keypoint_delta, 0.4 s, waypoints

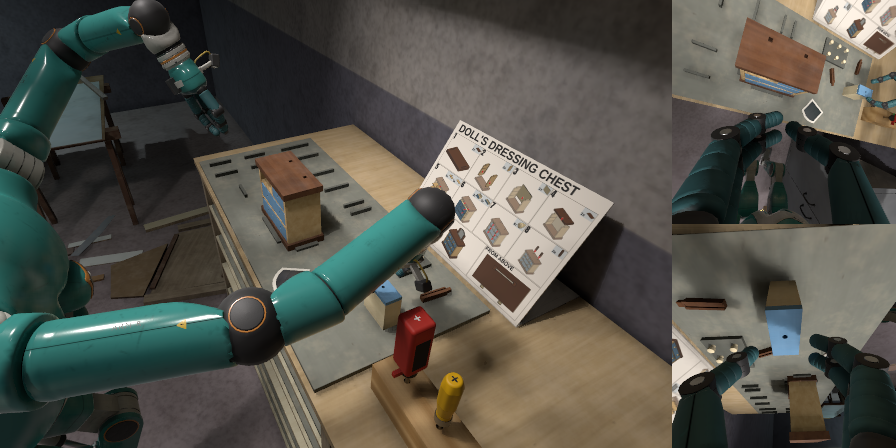R 95 570 589, -18 91 36, -89 0 -46, 56, tips 0 -37 146, 12 36 146, -12 35 147. L -252 376 853, 42 91 -3, 60 -30 -74, 2, tips 0 10 145, 12 -9 146, -12 -9 146. Base. Camera 689, 0 60 80, 100 0 0

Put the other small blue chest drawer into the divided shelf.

R500526499504501501496501497t500501500i500500500m500500500 L500500500503499497497502503t500500500i500500500m500500500 B500500500
